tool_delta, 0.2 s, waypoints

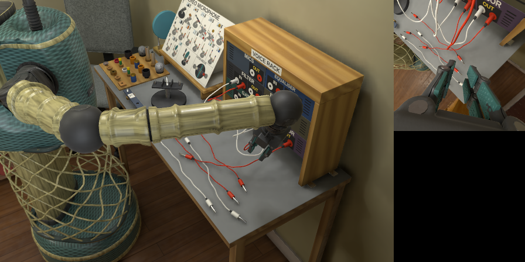R 166 783 841, -13 92 38, 77 33 -54, 27. Camera 1827, -2 65 76, 100 3 0

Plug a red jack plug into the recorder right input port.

R472462495501484466500
